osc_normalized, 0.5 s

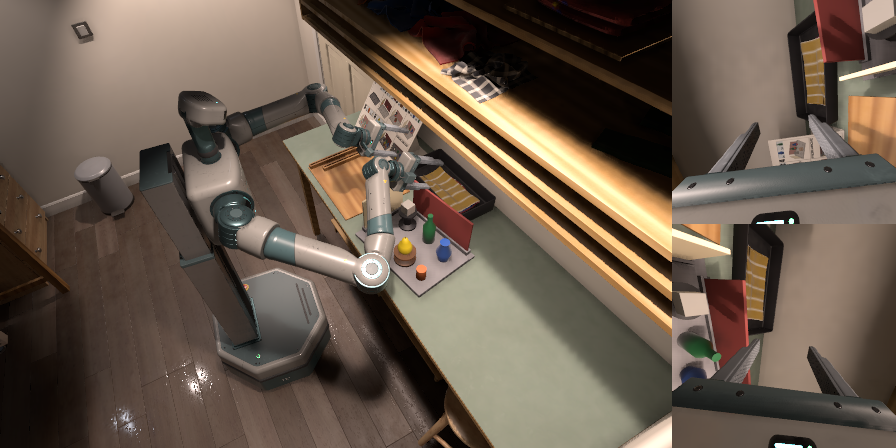R 760 -179 300, 84 13 -52, 51 8 86, 89. L 727 33 302, 85 13 -51, -51 -8 -86, 91. Base. Camera 211 -1146 1318, 12 65 -75, 95 -31 -11

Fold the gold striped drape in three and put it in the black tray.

[-0.003, -0.002, 0.002, 0.000, 0.000, 0.000, -0.39, -0.001, -0.003, 0.001, 0.000, 0.000, 0.000, -0.42, -0.886, -0.287, 0.000]
